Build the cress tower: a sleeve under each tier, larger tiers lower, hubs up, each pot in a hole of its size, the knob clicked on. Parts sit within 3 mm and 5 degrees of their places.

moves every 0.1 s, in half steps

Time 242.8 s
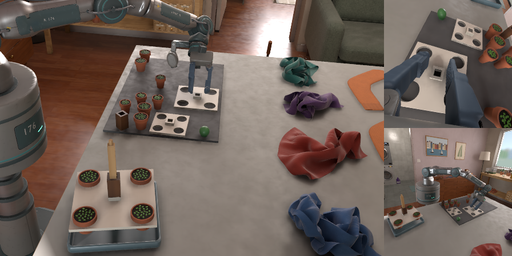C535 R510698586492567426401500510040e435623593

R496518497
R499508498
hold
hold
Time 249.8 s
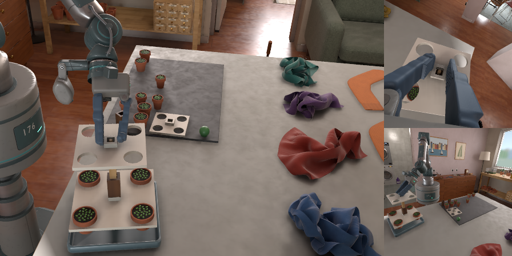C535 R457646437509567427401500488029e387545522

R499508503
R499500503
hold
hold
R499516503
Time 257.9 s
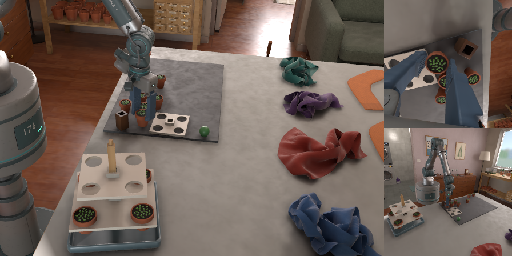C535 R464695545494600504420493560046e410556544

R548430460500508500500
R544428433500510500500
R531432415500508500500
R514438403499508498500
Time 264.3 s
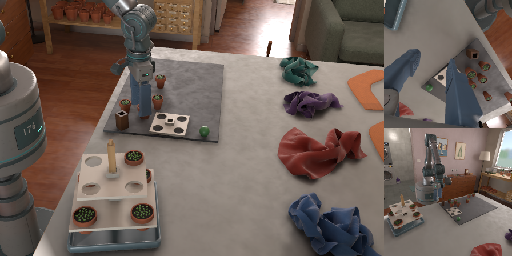C535 R468670521497600506460494591058e397547534

R500518613502514499500
R500522613502514499500
R499526611502512499500
R499530611502512499500
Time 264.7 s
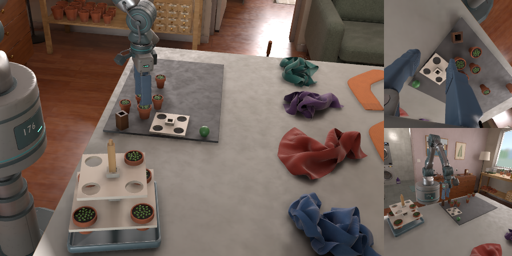C535 R468675541498600506468494595058e398547543

R499536606502512499500
R498544600502512499500
R498546580502510499500
R498546552502506499500
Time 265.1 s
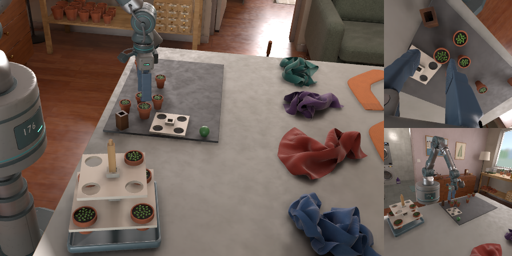C535 R468684562498600506476494597058e403551552

R498534525502504499500
R499518507
hold
R497498499
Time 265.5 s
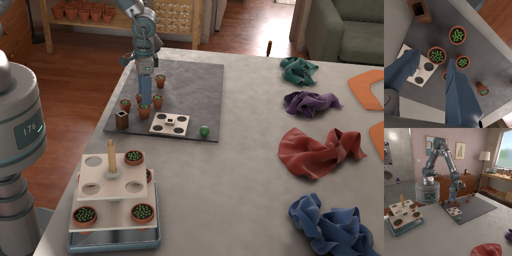C535 R468688564498600506478493597058e406553553

hold
hold
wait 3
R497498495
hold
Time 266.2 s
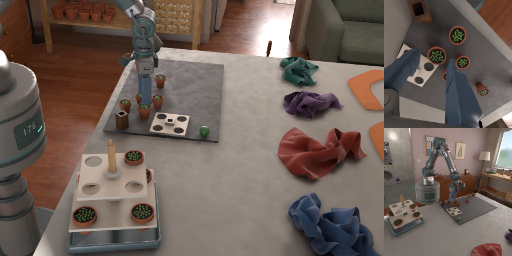C535 R468688564498600507477493597058e406553553

hold
hold
R497514499
R496530497
R496540497
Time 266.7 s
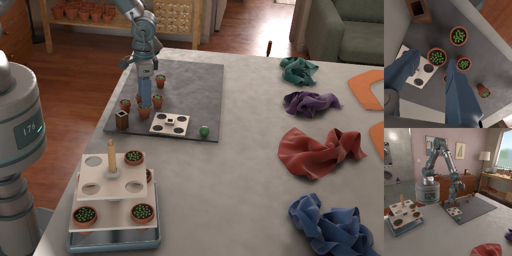C535 R468692564498600506477493597058e408554553

R497536499
R497530499
R497520499
R498508496
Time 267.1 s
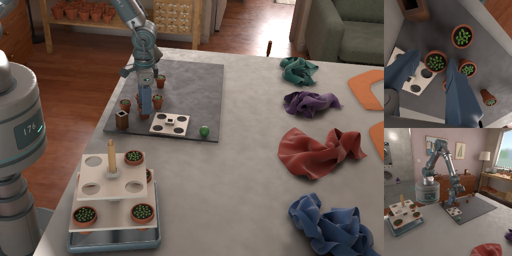C535 R468698564498600506477493597058e412558554

R497500495
hold
hold
hold
R497498499500500500477
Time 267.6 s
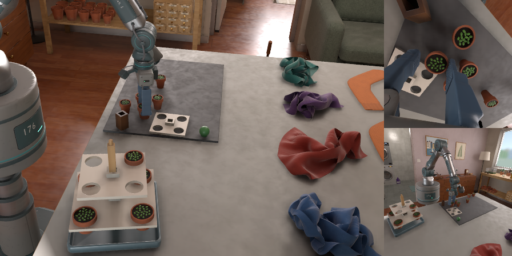C535 R468699563498600506477493597058e412558553

hold
hold
R499496498
hold
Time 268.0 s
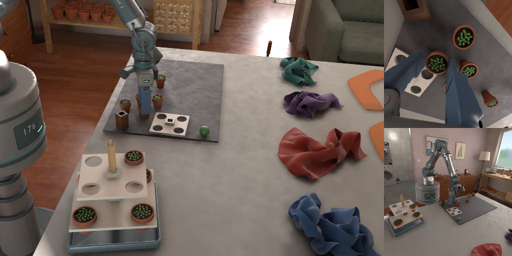C535 R468699563498600506477493597046e412558553

hold
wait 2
R496476495
R494454487
R488434464
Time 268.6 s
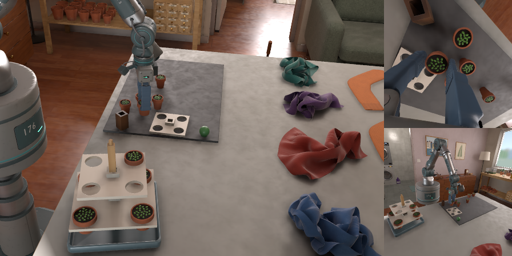C535 R467693561498600507477493597046e410556553

R481432436500502500500
R475434414
R473442404500502500500
R470450399500502500500
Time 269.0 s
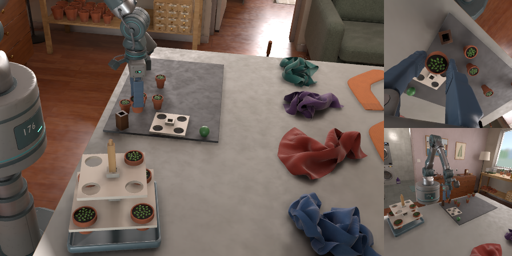C535 R463681545499600507479493597046e400548545

R471454396
R471458395499504503500
R469460395
R469462395498502501500
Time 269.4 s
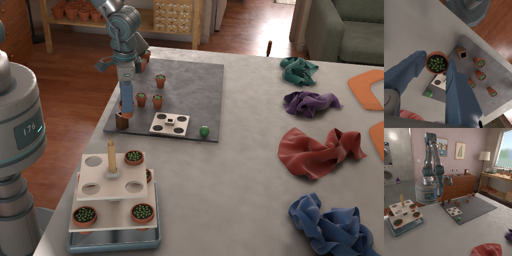C535 R457673524499600508481492598046e392544536

R471464395498502501500
R471466395498504501500
R472466394
R470466393498502501500
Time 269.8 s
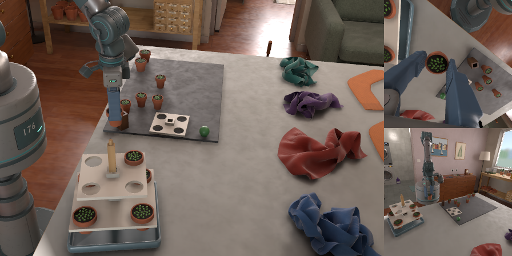C535 R452666503499600508482492598046e386542529

R470468393498502501500
R471470392498504501500
R474472393
R476472392498504501500
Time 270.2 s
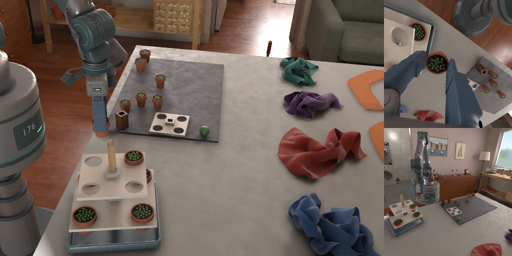C535 R447661481499600508484492598046e383543522

R478472391
R480474390
R481478389498502501500
R488482389498504501500
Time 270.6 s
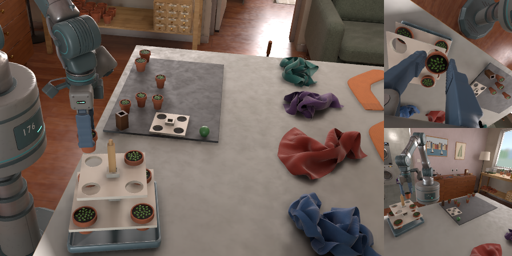C535 R443656458500600508486492599046e382546512

R493486391
R508496395
R521506404498502501500
R531518430
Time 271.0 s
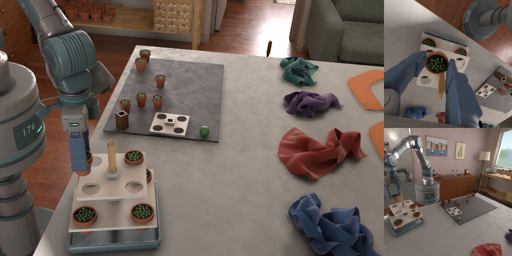C535 R445655440499600508487492599046e387554500

R534522460497502499500
R523514487
hold
hold
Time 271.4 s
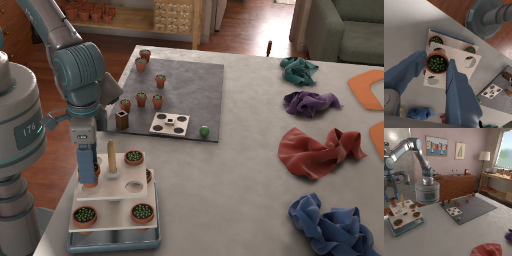C535 R450659434499600507488493599046e391560495

hold
R499498503
hold
hold
R501496506
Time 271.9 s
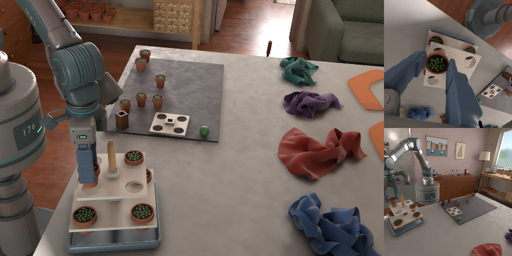C535 R450659434499600507488493599046e391560495

R500496509
hold
hold
hold
hold
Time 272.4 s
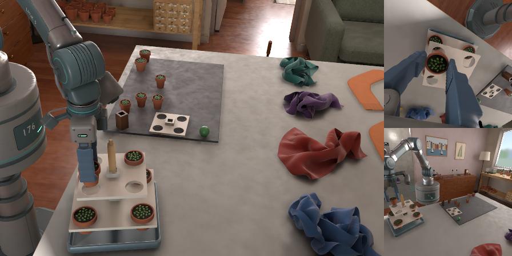C535 R450659435499600507488493599046e391559496

R499498503
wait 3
R498516501
R496536500
R496550500
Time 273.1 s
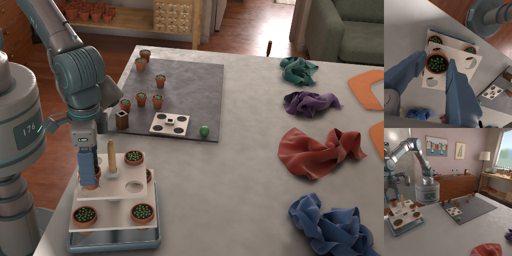C535 R450663434499600507488493599046e392561495

R496546502
R497534504
R499520503
R499508503
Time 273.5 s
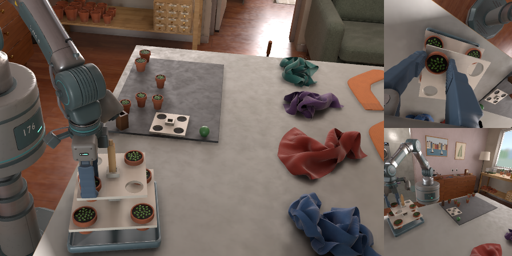C535 R450670434499600507488493599046e393563493

hold
hold
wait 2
R499496503500500500512
hold
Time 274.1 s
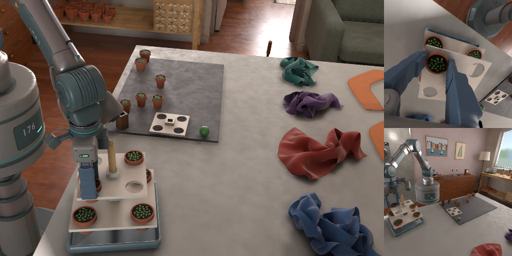C535 R450671434499600507488493599046e393563493

hold
hold
R497494504
R493478508
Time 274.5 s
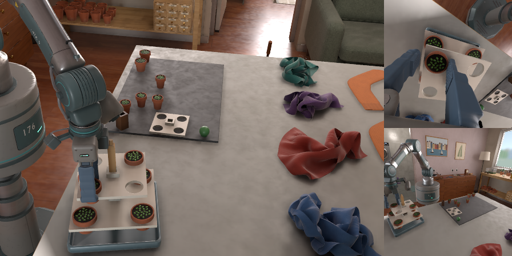C535 R450671434499600508488492599058e393563493

R485462516498498501500
R468462544498496501500
R456474576500494500500
R460488603500492500500
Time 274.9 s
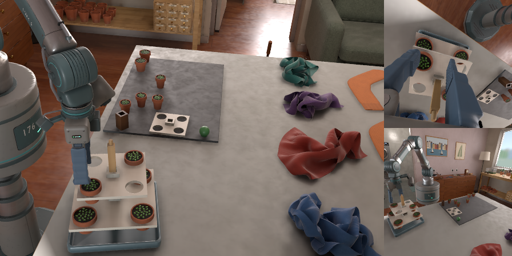C535 R444665442499600507486493599058e388555499

R474494614500492500500
R485502620500492500500
R492504619503490501500
R494506620503490501500
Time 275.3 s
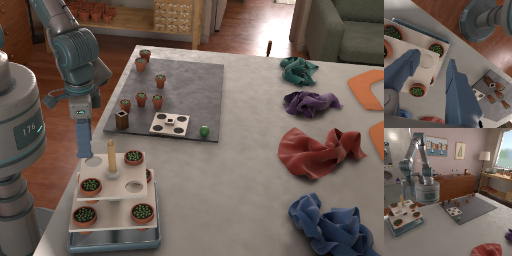C535 R440666468499600506479493598058e383546512

R499506620503490501500
R501506619500490500500
R502506618502490499500
R505508619502490499500
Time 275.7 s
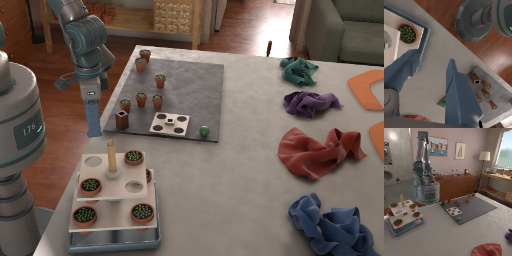C535 R440668491498600506473494596058e381542524

R505510619502490499500
R507510618502490499500
R507508618502490499500
R509510617502490499500
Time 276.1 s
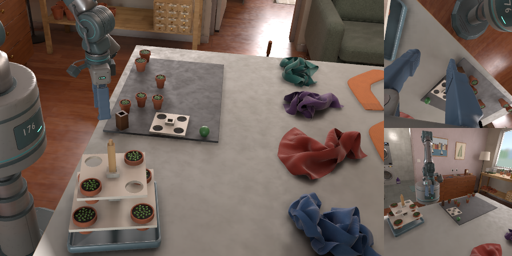C535 R442670512498600506467494594058e380539533

R510510617502488499500
R510510617503488501500
R510512617503488501500
R510512617502490499500
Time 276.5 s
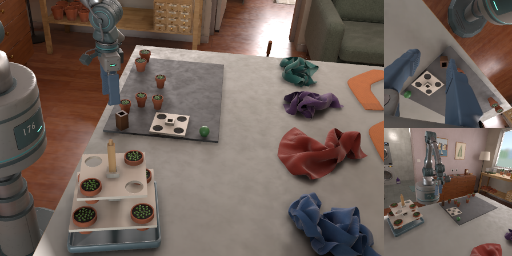C535 R444673538497600505458494591058e381539541

R511512618502490499500
R511510618504490498500
R513512618504488498500
R512512616504488498500
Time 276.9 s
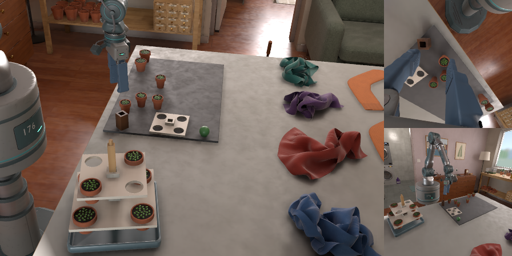C535 R445675558497600505453494588058e384540550

R512512616502490499500
R512512616503490501500
R512512616503490501500
R512512616502490499500
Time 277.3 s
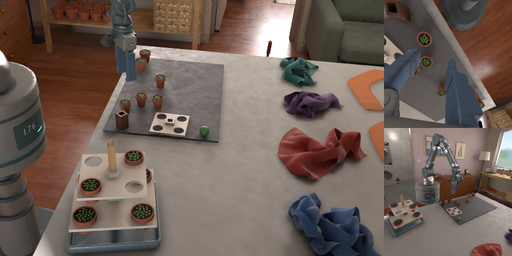C535 R448679584496600505446494584058e389543560

R510512617504490498500
R510512617504490498500
R512514616502490499500
R512514616502490499500
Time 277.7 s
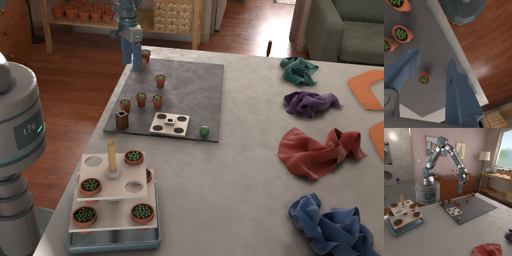C535 R450682608496600504440494580058e394548572

R510514617503490501500
R510514617503490501500
R512516616502492499500
R511518614504492498500
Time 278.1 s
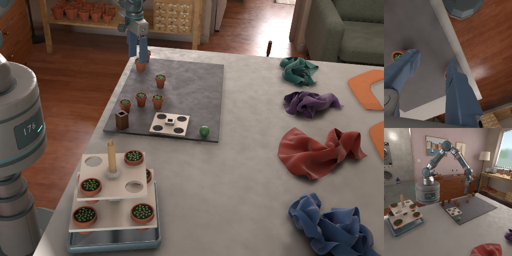C535 R452685631495600504435494576058e398556585

R509518608504492498500
R506516588502494499500
R505512566502496499500
R503506534
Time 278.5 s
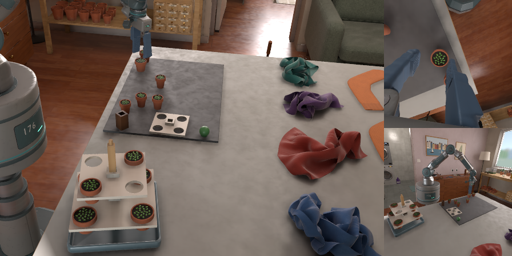C535 R453688648495600504432494573058e401564595

R500502513
hold
hold
hold
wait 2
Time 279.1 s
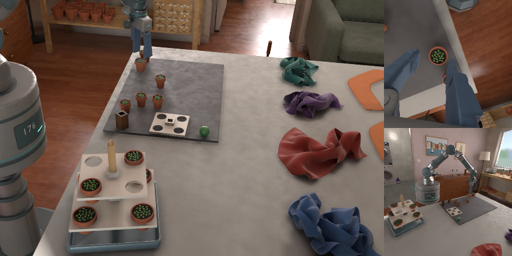C535 R453689648495600505432493573058e401565596

R497496495
hold
hold
hold
R496512500
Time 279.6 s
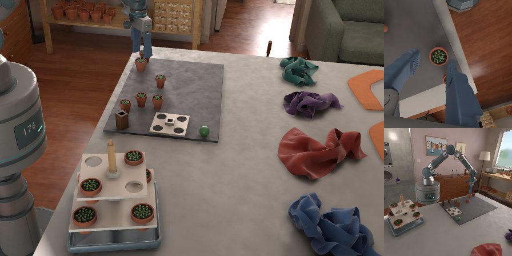C535 R453689648495600505432493573058e401564596

R494528501
R492538502
R494536501
R496528497
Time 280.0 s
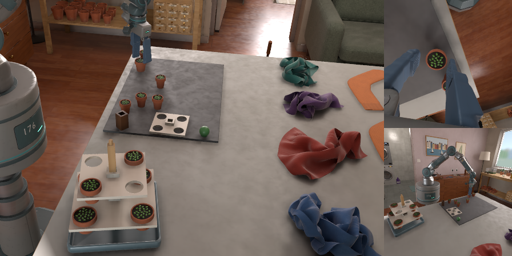C535 R453696648495600505432493573058e403567598

R498518496
hold
R499500498
hold
R499498498500500500477
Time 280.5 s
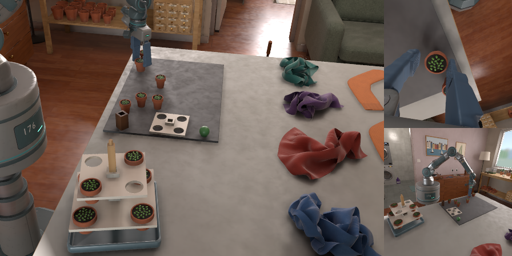C535 R453698648495600505432493573058e404569599

hold
hold
hold
hold
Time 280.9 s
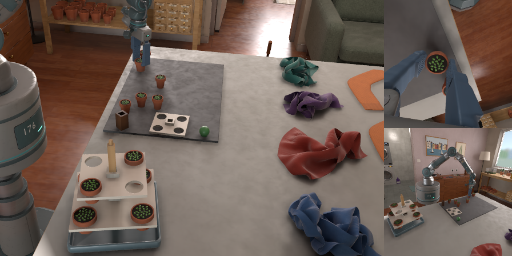C535 R453698648495600505432493573046e404569599

hold
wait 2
R499478487
R497460475500502500500
R495452443500504500500
